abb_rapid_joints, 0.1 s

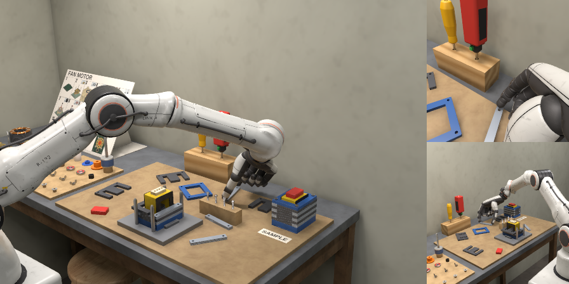R joints 30 53 60 29 78 -77, 758 -177 840, -13 49 -86, 97 24 -1, 52, tips 21 16 177, 21 116 178, 9 62 106, -14 57 94, -30 55 85. Torso joints 407. Base. Camera -415 -1049 1496, 73 59 -33, 62 -78 -2
MoveAbsJ [30.1,52.6,60.3,28.5,77.7,-76.8], vmax, fine, tool0;
g_MoveTo 51.7;
Set_thumb [21.2,16.0,176.6];
Set_index [21.3,116.3,178.0];
Set_middle [8.6,61.8,105.8];
Set_ring [-14.0,57.0,93.7];
Set_little [-30.0,55.3,84.9];
Set_torso [407.0];
Set_base [0.0,0.0,0.0];

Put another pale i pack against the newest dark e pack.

MoveAbsJ [30.3,53.2,60.1,29.0,77.7,-77.2], vmax, fine, tool0;
Set_thumb [21.2,16.4,176.8];
Set_index [21.4,116.1,178.0];
Set_middle [8.3,62.3,105.4];
Set_ring [-14.2,57.1,94.0];
Set_little [-29.6,55.3,85.0];
Set_base [0.1,0.0,0.0];
